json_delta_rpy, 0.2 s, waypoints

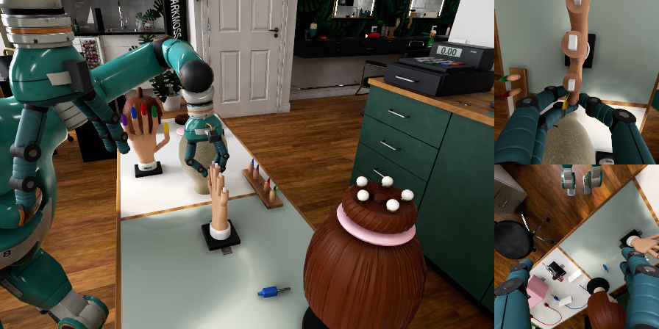R 434 -57 341, 0 0 -100, 0 100 0, 126, tips 0 -75 146, 12 74 147, -12 74 147. L 448 292 150, 8 -2 -100, -76 -65 -5, 2, tips 0 9 143, 12 -16 146, -12 -4 143. Camera 749 -319 533, -27 84 -47, 95 32 2

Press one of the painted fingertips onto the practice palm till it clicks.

{"right": {"position": {"x": 1.4, "y": 0.9, "z": -0.5}, "rotation": {"roll": 0.0, "pitch": 0.1, "yaw": 0.0}}, "left": {"position": {"x": -0.1, "y": 0.1, "z": 2.1}, "rotation": {"roll": 0.4, "pitch": 0.4, "yaw": 0.2}, "grip": 0.03, "thumb": {"thumb_x": 0.0, "thumb_y": 1.8, "thumb_z": 0.2}, "index": {"index_x": 0.0, "index_y": -1.1, "index_z": -0.4}, "middle": {"middle_x": 0.0, "middle_y": -1.5, "middle_z": -0.1}}}
